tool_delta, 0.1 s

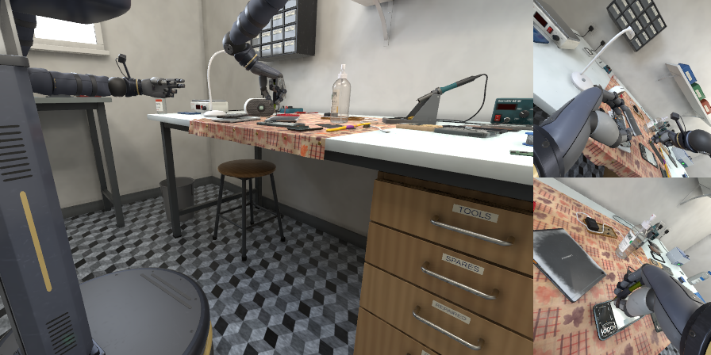R 25 18 979, 14 99 5, 98 -14 13, 3, tips 16 38 124, 25 57 126, 6 56 125, -10 43 56, -22 42 51. L -344 -48 1106, 95 0 -32, -32 0 -95, 35, tips 15 -22 124, 24 -72 125, 6 -72 125, -10 -40 66, -22 -39 59. Base. Camera 856, 0 29 96, 100 0 0

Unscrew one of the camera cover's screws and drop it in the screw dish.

R494504501500500501497t500506498i499495499m500498499r500500500l500500500 L500499506499500500499t500500500i500500500m500500500r500500500l500500499
